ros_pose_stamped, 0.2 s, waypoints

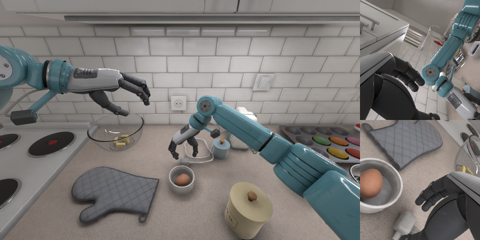R 557 -20 63, 0 -14 -99, 1 99 -14, 54, tips 15 12 124, 21 82 125, 4 81 125. L 482 118 312, 41 -43 -80, -6 87 -49, 52, tips 15 -14 124, 21 -81 125, 4 -80 125. Base. Head 0 31. Camera 161 0 466, 85 0 -52, 0 -100 0
right_pose: {position: {x: 0.5574, y: -0.0204, z: 0.0626}, orientation: {x: -0.006, y: -0.998, z: 0.070, w: 0.001}}
right_gripper: {position: 0.0544}
right_thumb: {thumb_x: 0.0147, thumb_y: 0.0121, thumb_z: 0.1244}
right_index: {index_x: 0.0213, index_y: 0.0816, index_z: 0.1251}
right_middle: {middle_x: 0.0042, middle_y: 0.0813, middle_z: 0.1252}
left_pose: {position: {x: 0.4824, y: 0.1182, z: 0.3118}, orientation: {x: -0.081, y: 0.946, z: -0.244, w: 0.196}}
left_gripper: {position: 0.0517}
left_thumb: {thumb_x: 0.0151, thumb_y: -0.0136, thumb_z: 0.1242}
left_index: {index_x: 0.0210, index_y: -0.0805, index_z: 0.1251}
left_middle: {middle_x: 0.0044, middle_y: -0.0802, middle_z: 0.1250}
base: {forward: 0.0000, left: 0.0000, turn_left: 0.000}
head: {pan: 0.002, tilt: 0.548}

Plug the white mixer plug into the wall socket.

right_pose: {position: {x: 0.5584, y: -0.0204, z: 0.0426}, orientation: {x: -0.006, y: -0.998, z: 0.069, w: 0.000}}
right_gripper: {position: 0.0541}
right_thumb: {thumb_x: 0.0148, thumb_y: 0.0120, thumb_z: 0.1244}
right_index: {index_x: 0.0213, index_y: 0.0814, index_z: 0.1251}
right_middle: {middle_x: 0.0042, middle_y: 0.0811, middle_z: 0.1251}
left_pose: {position: {x: 0.4824, y: 0.1181, z: 0.3119}, orientation: {x: -0.081, y: 0.946, z: -0.244, w: 0.197}}
left_thumb: {thumb_x: 0.0153, thumb_y: -0.0134, thumb_z: 0.1240}
left_index: {index_x: 0.0210, index_y: -0.0806, index_z: 0.1250}
left_middle: {middle_x: 0.0044, middle_y: -0.0800, middle_z: 0.1248}
base: {forward: 0.0000, left: -0.0001, turn_left: 0.000}
